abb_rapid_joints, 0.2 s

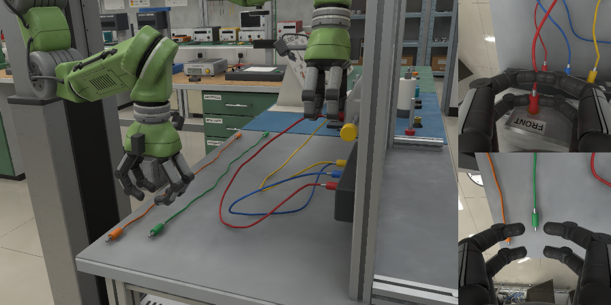R joints 18 -23 23 105 123 142 108, 321 -281 71, -9 0 -100, 100 -2 -9, 22, tips 18 -19 131, 18 19 130, -18 19 130, -18 -19 130. L joints -32 53 10 34 159 107 89, 598 -186 203, 1 -26 -97, -1 97 -26, 0, tips 18 6 129, 18 -4 129, -18 -12 129, -18 11 129. Torso joints 812. Base. Camera 719 -853 395, -38 86 -33, 92 39 -5
T_ROB_R: MoveAbsJ [17.6,-23.1,23.1,105.4,122.8,142.1,107.5], vmax, fine, tool0;
T_ROB_R: g_MoveTo 21.5;
T_ROB_R: Set_thumb [18.1,-18.8,130.6];
T_ROB_R: Set_index [18.4,18.7,130.4];
T_ROB_R: Set_middle [-18.4,19.1,130.5];
T_ROB_R: Set_ring [-18.4,-18.9,130.5];
T_ROB_L: MoveAbsJ [-31.7,52.6,9.5,34.1,158.6,106.7,89.0], vmax, fine, tool0;
T_ROB_L: g_MoveTo 0.0;
T_ROB_L: Set_thumb [18.0,6.2,128.9];
T_ROB_L: Set_index [18.4,-3.9,128.6];
T_ROB_L: Set_middle [-18.4,-11.8,129.2];
T_ROB_L: Set_ring [-18.4,11.0,128.5];
Set_torso [812.5];
Set_base [0.0,0.0,0.0];

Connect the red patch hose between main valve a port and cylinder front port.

T_ROB_R: MoveAbsJ [17.6,-23.0,23.1,105.3,122.8,142.1,107.5], vmax, fine, tool0;
T_ROB_R: g_MoveTo 21.4;
T_ROB_R: Set_index [18.4,19.0,130.4];
T_ROB_R: Set_middle [-18.4,19.1,130.3];
T_ROB_R: Set_ring [-18.4,-19.2,130.3];
T_ROB_L: MoveAbsJ [-31.6,53.2,9.1,33.6,158.8,106.4,89.0], vmax, fine, tool0;
T_ROB_L: Set_thumb [18.0,13.3,129.5];
T_ROB_L: Set_index [18.4,-10.4,128.1];
T_ROB_L: Set_middle [-18.4,-11.8,127.8];
T_ROB_L: Set_ring [-18.4,11.5,128.0];
Set_base [0.2,0.0,0.0];
